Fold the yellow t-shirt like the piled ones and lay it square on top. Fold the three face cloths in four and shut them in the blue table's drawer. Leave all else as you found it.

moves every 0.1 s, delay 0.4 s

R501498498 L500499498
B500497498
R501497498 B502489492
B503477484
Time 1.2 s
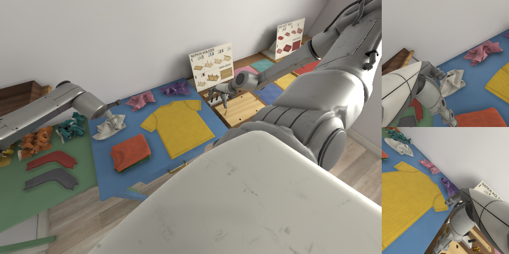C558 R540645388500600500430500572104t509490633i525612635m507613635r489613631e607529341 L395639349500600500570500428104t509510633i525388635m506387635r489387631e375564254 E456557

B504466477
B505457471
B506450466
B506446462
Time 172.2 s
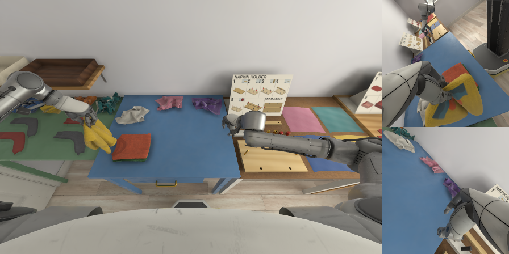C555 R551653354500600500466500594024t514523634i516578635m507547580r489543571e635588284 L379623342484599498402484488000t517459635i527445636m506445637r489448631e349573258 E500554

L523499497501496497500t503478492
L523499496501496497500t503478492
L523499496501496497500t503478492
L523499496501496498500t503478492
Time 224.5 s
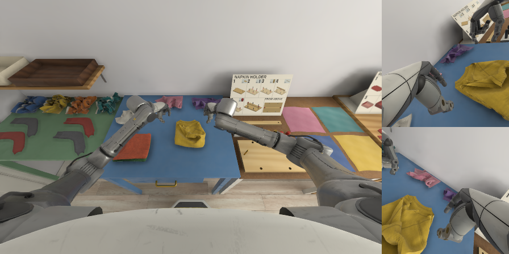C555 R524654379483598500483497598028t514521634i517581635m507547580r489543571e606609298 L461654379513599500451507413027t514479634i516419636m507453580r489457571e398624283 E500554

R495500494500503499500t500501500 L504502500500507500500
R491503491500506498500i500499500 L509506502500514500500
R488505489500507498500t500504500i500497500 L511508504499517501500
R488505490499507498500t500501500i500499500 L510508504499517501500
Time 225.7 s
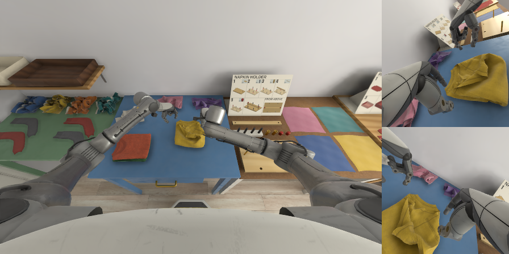C555 R516658372487599501501499600019t515526633i517576635m507547579r489544570e597616296 L469662381510599492419503442026t514479634i517420636m507453580r489457571e399615295 E500554

R492505493500506498500 L507506501500517501500
R493505493500506498500i500499500 L506506501499517501500i500501500
R493505494500507499500t500504500i500498500r500500499 L506506500499516501500
R494506496500507499500t500501500 L505507500499516501500
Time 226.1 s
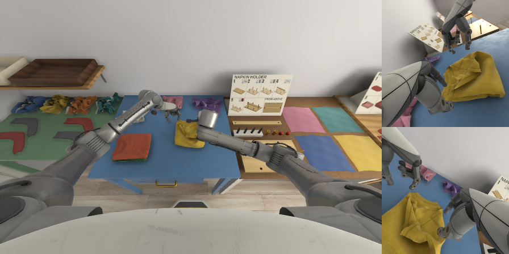C555 R512661368490599502511499599024t514523634i517578635m507547580r489543572e591620295 L473665383507599489407502464025t514478634i517421636m507453580r489457571e404611303 E500554

R493508496499506499500t500504499i500496499 L505509499499514501500
R491512496499506499500t500499500i500499500 L504512499500510500500t500499500
R489517496500506499500r500500501e483505500 L504517499500505500500
R488521495500505499500t500499501e483505499 L503520499
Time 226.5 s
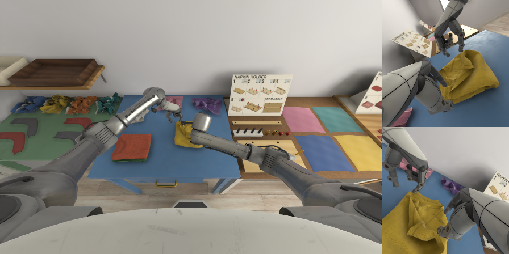C555 R509663366492600503521499598021t514525634i516577635m507547580r489543571e584623294 L475668383503599487401501488025t514478634i517421636m507453580r489457571e411606311 E500554

R490524496500504500500t500503500i500497500r500501500e484506497 L504520498t500499500
R493524497500504500500t500501500i500499500r500500499e486506495 L503518497
R497515498500503500500r500499500 L501510498
Ri500501500r500499500 L500503498
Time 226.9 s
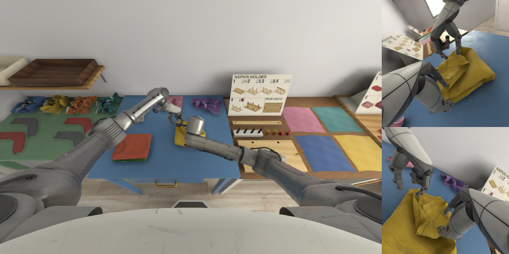C555 R505670365494600502529500596020t514525634i516576635m507547580r489543571e578626294 L477675383501599486400501500024t514477634i517422636m507453580r489457571e419604315 E500554

R501500499t500499500 Li499501500
R501499499
hold
hold
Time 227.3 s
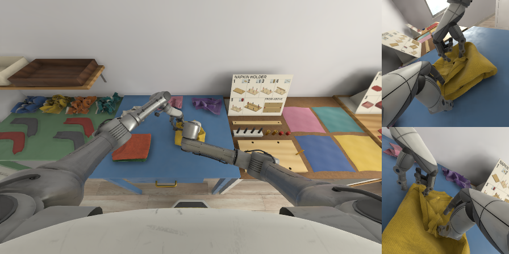C555 R502678364494600502534500594019t515527634i516575635m507547580r489543571e572628292 L477681383501599486400501500023t514476634i517422636m507453580r489457571e424606315 E500554

hold
R501499500
hold
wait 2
R499500499t500501500 L500498499i500501500
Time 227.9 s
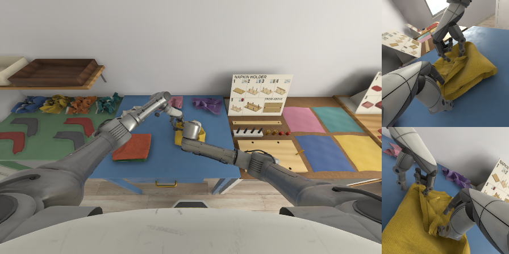C555 R502678364494600502534500594019t515526634i517575635m507547580r489543571e572628292 L478681383501599486400501500023t514476634i516422636m507453580r489457571e424606315 E500554

R498501500t500506499i500495499m500500499r500501499 Lt500495499i501506499m500500499
R498502500t500502500i499499500m500499500r500501500 Lt500499500i500502500m499500500
R498502500t501504500i500497500 Lt501496500i500505500
Rt500499500i500500501m500500501r500500501 Li500504500m500500501
R499500499t500505499i501495499m500500499r500499500 Lt501496500
Rt500501500i500499500m500501500 Lt501496500i500505500
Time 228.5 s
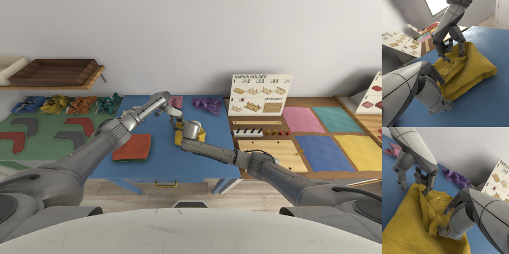C555 R502678365494600502534500594018t515527634i517575635m507547580r489543571e572628292 L478681383501599486400501500022t514476634i516423635m507453580r489457571e424606315 E500554

R500500500t501503500i500496500 L501498499
R500500500t500501500i500499500 Lt501497500
Rt501508498i501491498m500500498r500501498 Lt500497500i500504499m500500499
Rt501515496i502485496m500500496r500500497 L500499498t500491498i501509497m500500497r500499498
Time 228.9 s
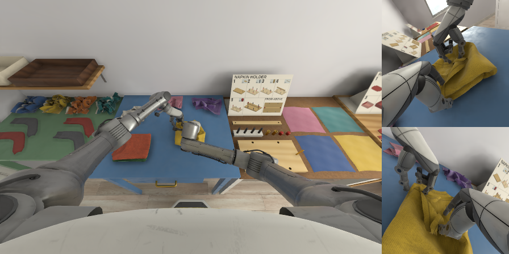C555 R501679365494600502534500594014t515530634i517572635m507547580r489544571e571628292 L478681383501599486400501500015t515472634i517428635m507453580r489457571e424606315 E500554

Rt501515496i502485496r500500497 Lt500499500i499500500m499500500r500499500
Rt500511497i501490497m500500497r500500497 Lt500499500i500502500m500500501
Rt500506499i501495499m500500497r500500497 Lt500497499i501504499m500500499r500500499
Rt500506498i501495498m500500497r500500497 Lt501490497i502511497m500500496r500500497
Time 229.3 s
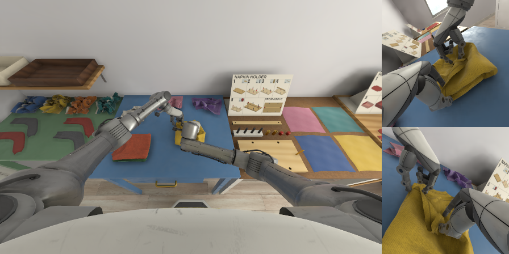C555 R501679365494600502534500594009t516533634i517568635m507547580r489543570e571628292 L478681383501599486400501500010t516468634i517432635m507453580r489457571e424606315 E500554

Rt500508498i501492498m500500497r500501497 Lt501486496i502513496
Rt500509497i501491497m500500497r500501497 Lt500489497i501510497m500500497r500500497
R500499500t500510497m500500497r500501497 Lt500490497i501509497m500500497r500500497
Rt501511496i502490496m500500497 Lt500489497m500500497r500500497
